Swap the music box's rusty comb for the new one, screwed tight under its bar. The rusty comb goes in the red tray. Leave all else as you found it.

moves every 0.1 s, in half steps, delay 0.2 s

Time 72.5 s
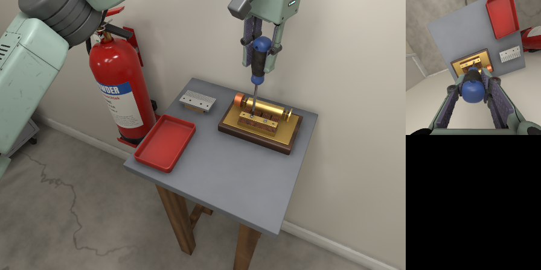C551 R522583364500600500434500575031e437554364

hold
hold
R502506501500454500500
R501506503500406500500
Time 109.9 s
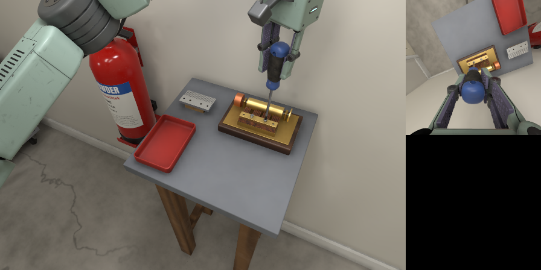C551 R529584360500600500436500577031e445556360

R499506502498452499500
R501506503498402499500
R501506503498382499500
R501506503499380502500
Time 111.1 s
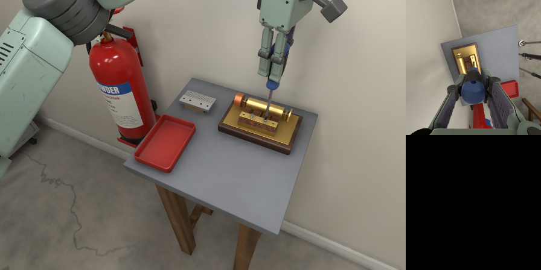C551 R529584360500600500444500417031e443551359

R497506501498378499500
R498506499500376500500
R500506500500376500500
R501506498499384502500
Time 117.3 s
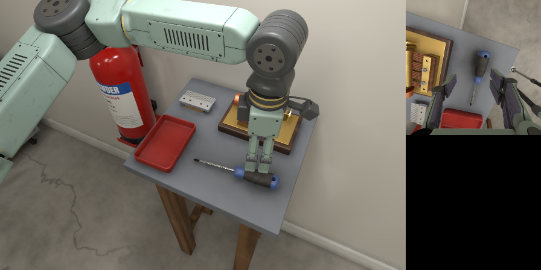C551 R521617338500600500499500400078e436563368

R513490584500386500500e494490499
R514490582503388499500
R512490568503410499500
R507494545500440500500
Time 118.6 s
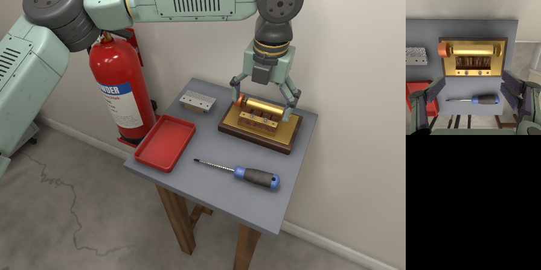C551 R525615362500600500589500455108e435560367

R500546500
R498530499
hold
hold
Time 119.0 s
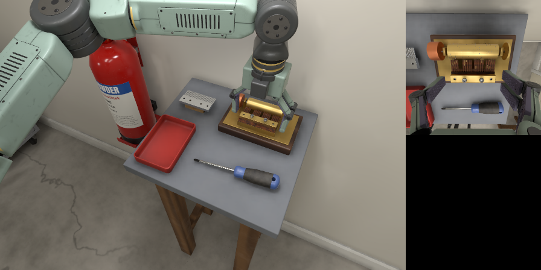C551 R525624362500600500589500455108e435564368

R500498500500500500460
R500498500500500500460
R500500500500500500460
R500500500500502500460
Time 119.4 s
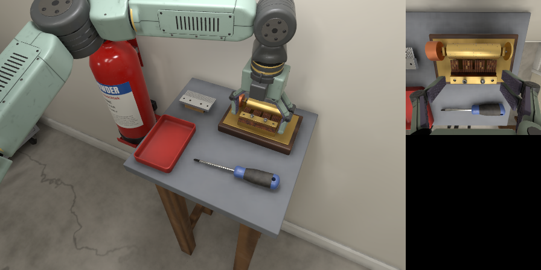C551 R525624362500600500589500455101e435564368

R500500500500500500460
R500500500500500500490
R500498500500500500490
R500488500500500500490
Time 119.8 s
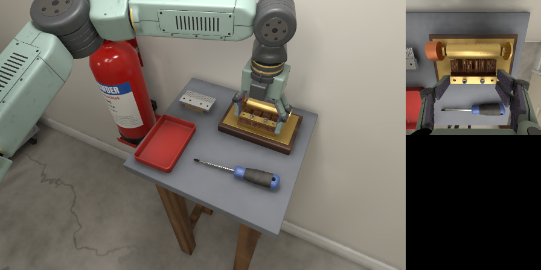C551 R525624362500600500589500454091e435564368

R502476501
R500468500
R500470500
R500480500
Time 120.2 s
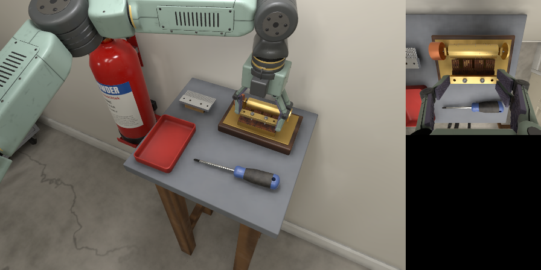C551 R525620362500600500589500454091e435562368

hold
hold
hold
R494486495
R484472488
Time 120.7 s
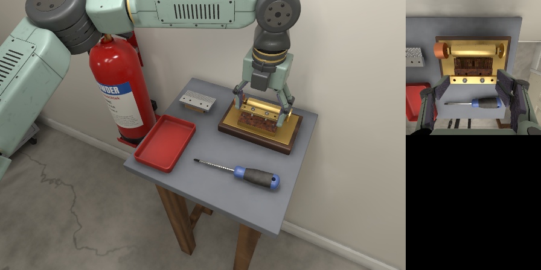C551 R525618362500600500589500454091e435561367

R457470469
R430486451
R429518449
R446550461
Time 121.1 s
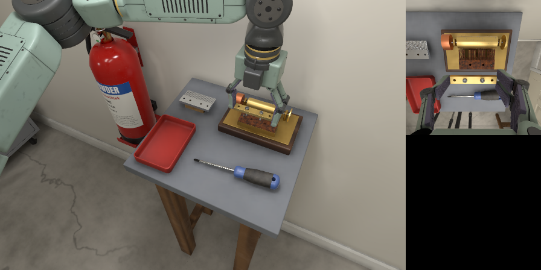C551 R517613356501600500589500454091e427556369

R471578477
R491592491
R498576499
R500554500
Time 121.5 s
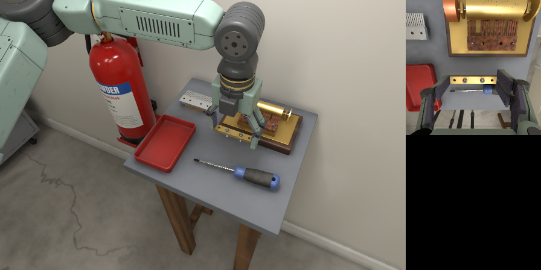C551 R509627350500600500589500454091e422561372

R500534500
R501528498501500498514
R500518500
hold
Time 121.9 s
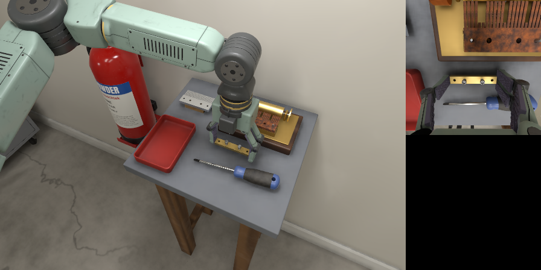C551 R509636350500600500589500454091e422565373

hold
hold
hold
R500484500
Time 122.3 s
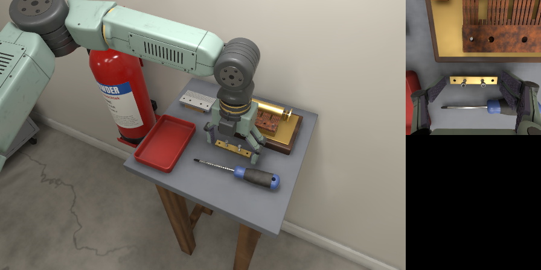C551 R509637350500600500589500455106e422566373

R500464500
R500436500
R501416503500500500503e500468491
R515416511
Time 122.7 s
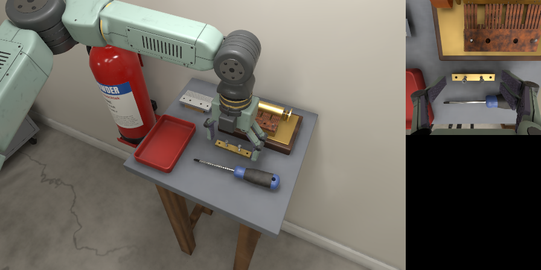C551 R509630350501600500589499454106e421562372

R533434524
R556462540
R571486551
R559500544
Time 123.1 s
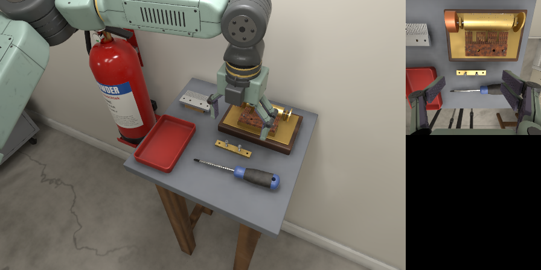C551 R516616355501600500589499454109e426558370

R540500528502500501500
R518500513
R506502505
hold
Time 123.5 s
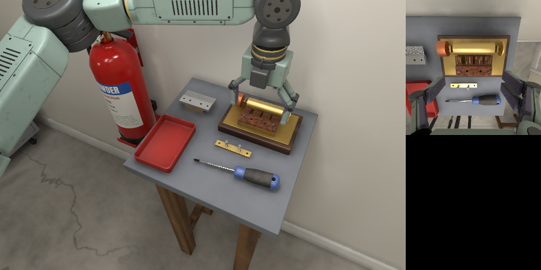C551 R525615362500600500589500454109e435560367

hold
hold
R500520500
R500540500
R500550500
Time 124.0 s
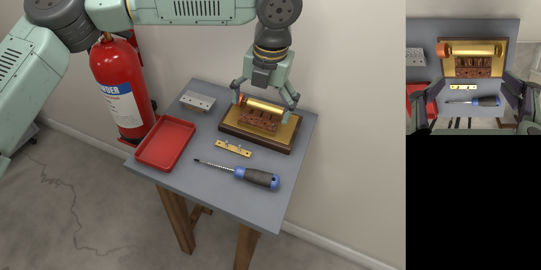C551 R525616362500600500589500454109e435560367

R500546500500500500460
R498528499500500500460
R500510500498500499460
R500500500500500500460
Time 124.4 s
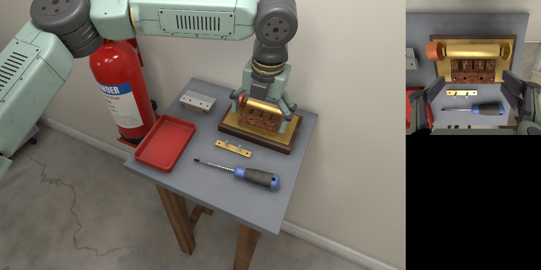C551 R525625362500600500589500454108e435564368

R500500500500500500460
R501500498500500500490
R500496500500500500490
R500480500500500500490
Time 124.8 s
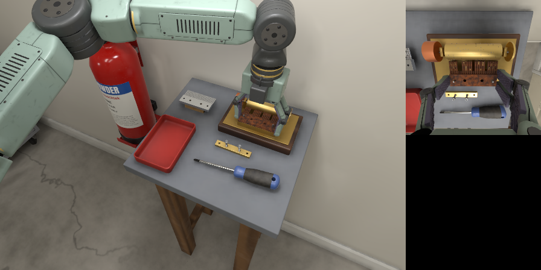C551 R525626362500600500589500455092e435564368

R498460499500502500500
R487448498500510500500
R469448496500524500500
R432468494500548500500
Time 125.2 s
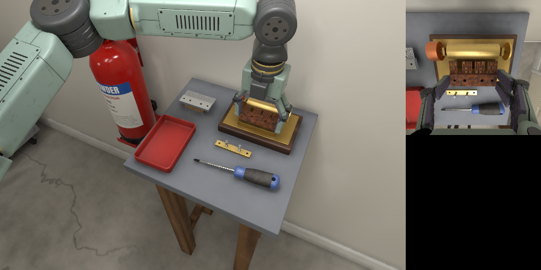C551 R525621362500600500588500453092e434561368

R400488490500570500500
R379498489500586500500
R374500487499592502500
R372504486499594502500e382528519
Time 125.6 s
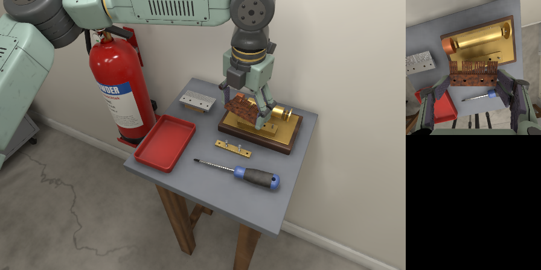C551 R509615360501600501564500423092e416559373

R374510487499594502500
R377524488499592502500
R388534489498586504500
R411534491499570502500
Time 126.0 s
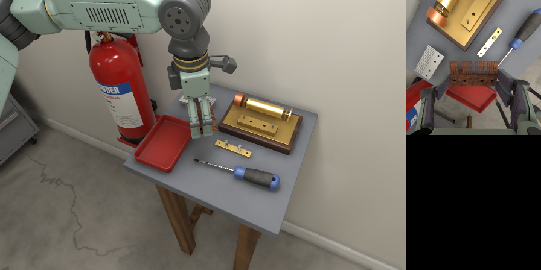C551 R483617357502600501502501400092e391566375

R443524493499546502500
R473514496499524502500
R492504498
hold
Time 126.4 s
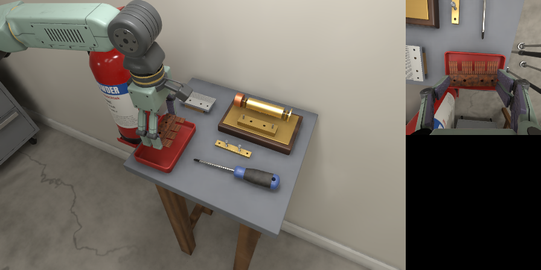C551 R466623355501600500459500409092e378573375

hold
R496514500502504501500
R493530501502506501500
R493542501500506500500
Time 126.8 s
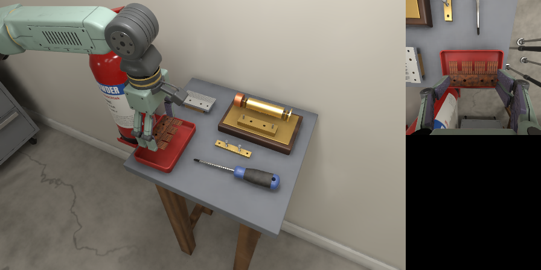C551 R466623355500600500457500410092e378573374

R496548500
R498544499
R500536500500500500510
R500520500500500500508
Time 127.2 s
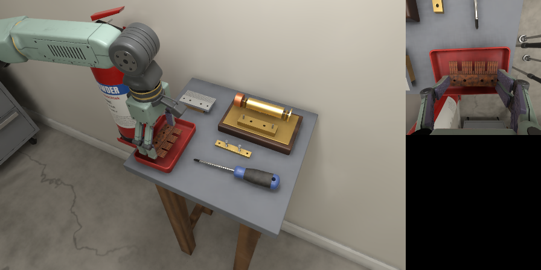C551 R465634356500600500454500411092e377578375

hold
hold
hold
hold
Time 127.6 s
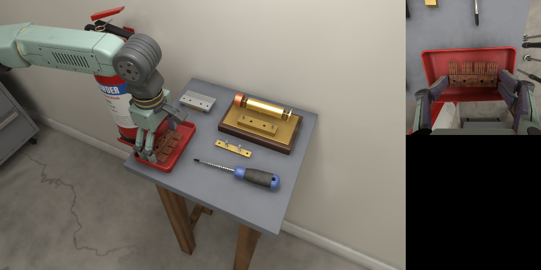C551 R465636355500600500454500411100e377579375

R499482502
R503464504500496500508
R512452517500476500500e511480501
R522452533500452500500
R535466552500426500500
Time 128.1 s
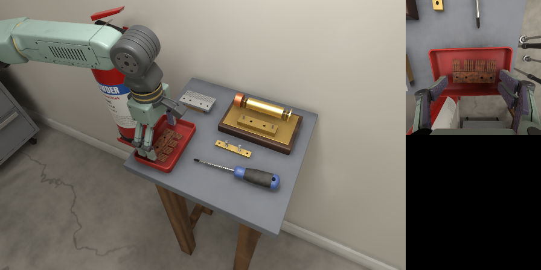C551 R466630357500600500460500408106e377576375

R547482564500406500500
R551492571500396500500
R552494573501394498500
R551492575503394499500
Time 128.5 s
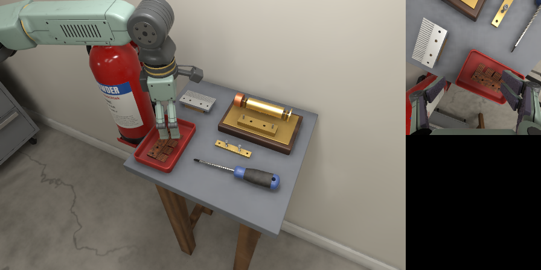C551 R474625370500600499523500403108e385570375

R549492570503400499500
R537494553501422498500
R525498536501446498500
R511500519502474501500
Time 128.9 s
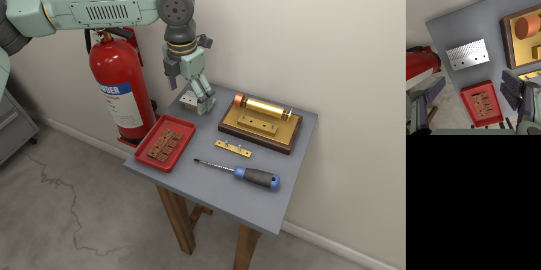C551 R483623383500600500577500436108e392566376

R504500506502492501500
hold
hold
hold
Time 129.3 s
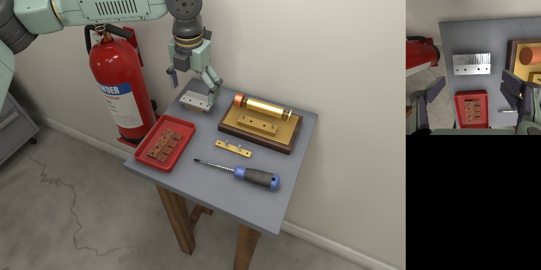C551 R486623386500600500587500450108e396565376

hold
R501508507500496500500
R503518512500492500500
R501534512500492500500
R501544507e499530506
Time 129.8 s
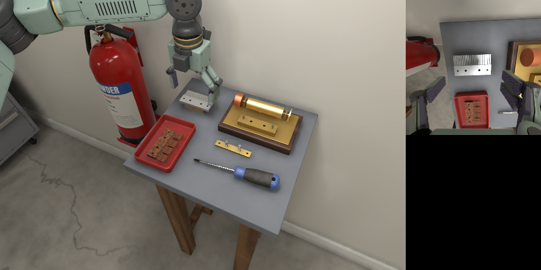C551 R486624387500600500588500452108e396565376

R500542504500498500500e497528505
R500532500500498500460
R500516500501500498460
R500506500501500498460
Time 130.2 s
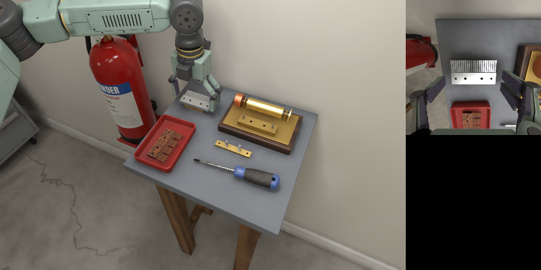C551 R486632388500600500589500454108e396570377

R500500500500500500460
R500500500500500500460
R500500500500500500490
R500496500500500500490
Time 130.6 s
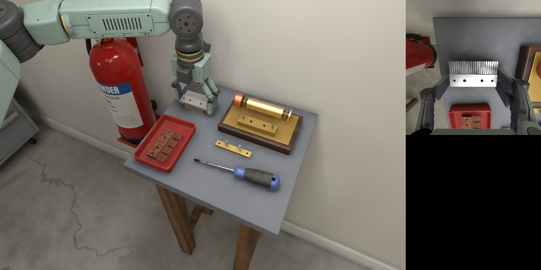C551 R486634388500600500589500455092e396571377

R500482500500500500490
R500460500
R501428498
R507408494
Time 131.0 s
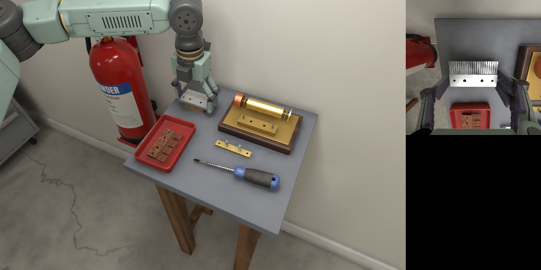C551 R486631388500600500589500455092e396571377

R530420479
R556450462499500502500
R580482447
R594496438
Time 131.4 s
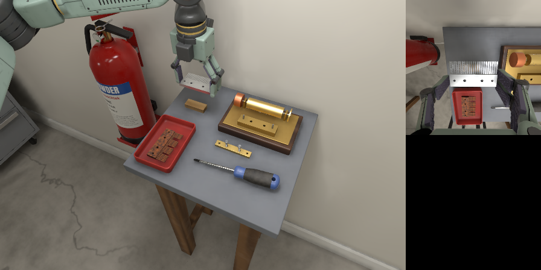C551 R490616385501600500589500455091e398563375

R598502434
R598502434
R592502437
R582502444
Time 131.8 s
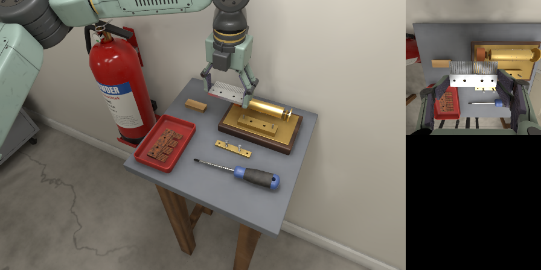C551 R509614372499600500589500455091e417561373

R556510460
R530520479
R509514495
R503504499
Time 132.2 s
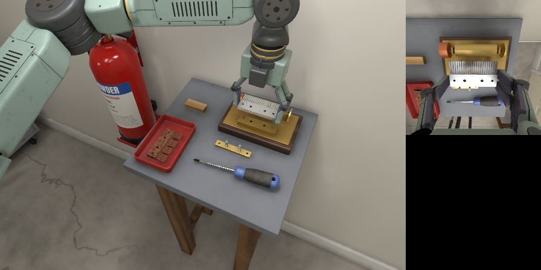C551 R524616362499600500589501455091e434561368

hold
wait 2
R500510500
R500520500500502500500
R499524502
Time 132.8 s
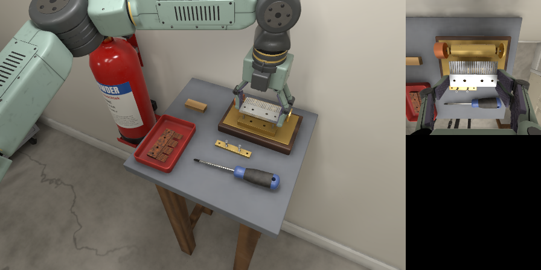C551 R525618362500600500589500455091e435562368

R499520502
R499516502
R500512500
hold
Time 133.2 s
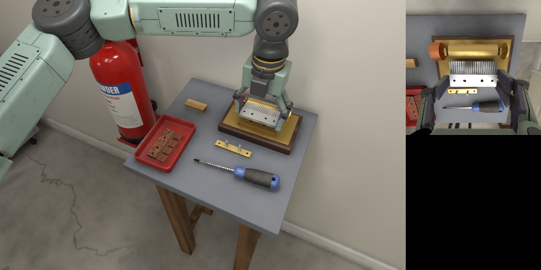C551 R525623362500600500589500454091e435565369

hold
hold
R500510500
R500520500500500500516
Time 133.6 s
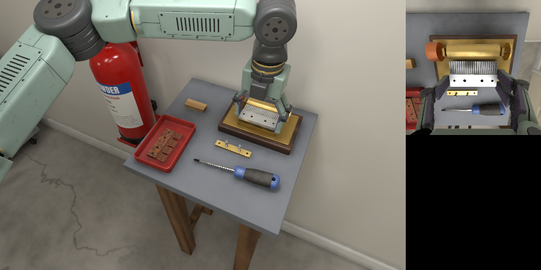C551 R525624362500600500589500454091e435565369

R500516500
hold
hold
hold
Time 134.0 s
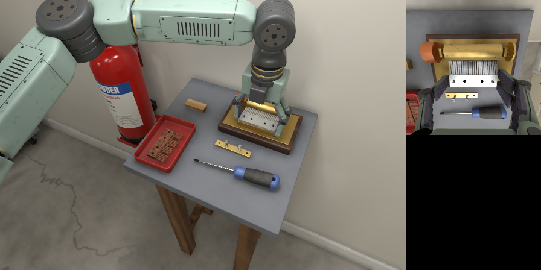C551 R525627362500600500589500454098e435567369

hold
R498498499
R498478499
R492458494
R467452476
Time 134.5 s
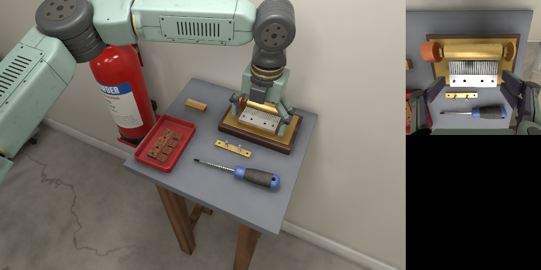C551 R525626362500600500589500454108e435566369

R439464456e447476513
R429494449e438494519
R433524450
R459546470
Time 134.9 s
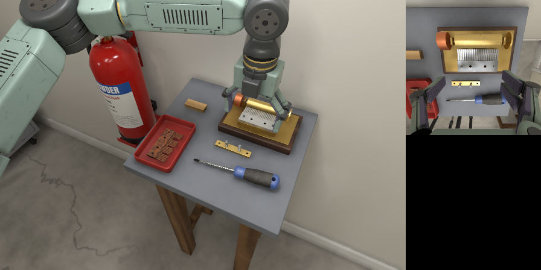C551 R516618356500600500589500454108e426561371

R484550488
R497534496
hold
hold
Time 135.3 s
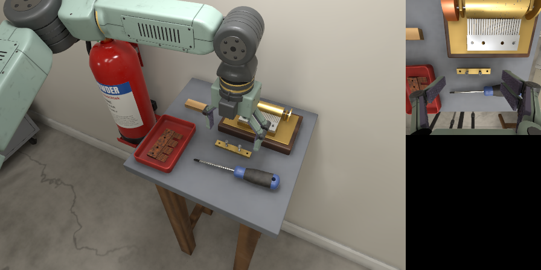C551 R509625350500600500589500454108e422564373

hold
hold
R502522501500498500500
R502542501
R502552501
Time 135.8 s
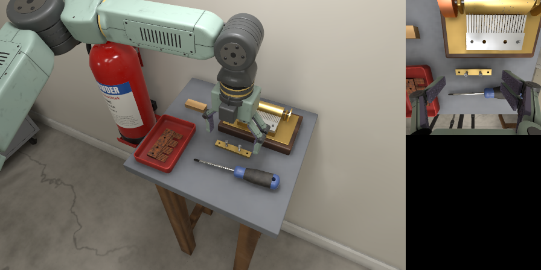C551 R509627350500600500589500454108e422565373

R502544501
R500528500
hold
hold
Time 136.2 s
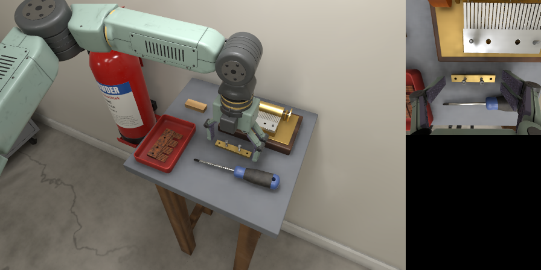C551 R509636350500600500589500455108e423569374

R500498500500500500460
R500500500500500500460
R500500500500500500460
R500500500500500500460
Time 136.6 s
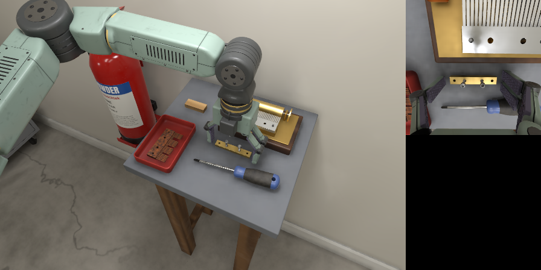C551 R509637350500600500589500455104e423569374

R500500500500500500460
R500500500500500500490
R500498500500500500490
R500484500500500500490
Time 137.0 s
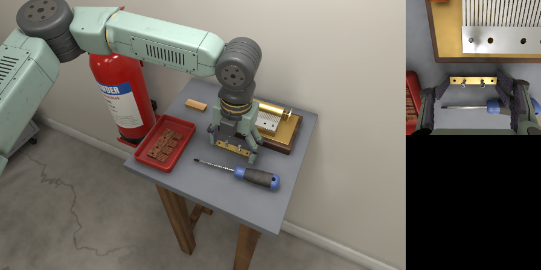C551 R509637350500600500589500455091e423569374

R500464500
R500432500
R500408500
R505400504
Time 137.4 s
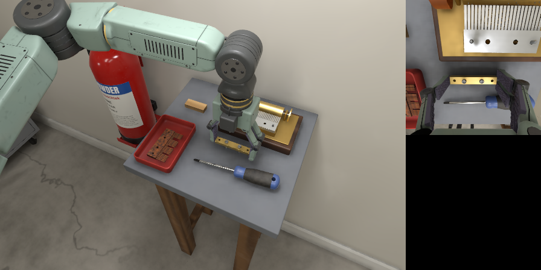C551 R509632350500600500589500455091e422568374

R515412511
R540444528
R563478545
R567506550
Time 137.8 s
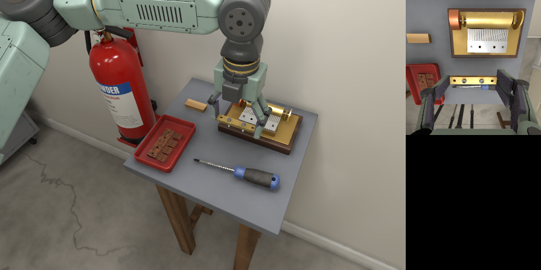C551 R513612353500600500589500455091e425558370

R557518543
R535528528
R515532511
R501524503
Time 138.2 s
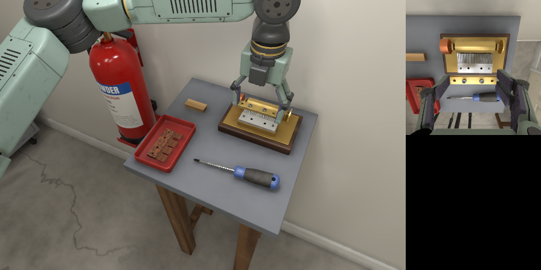C551 R525615362499600499589500455091e435561367

hold
hold
hold
hold
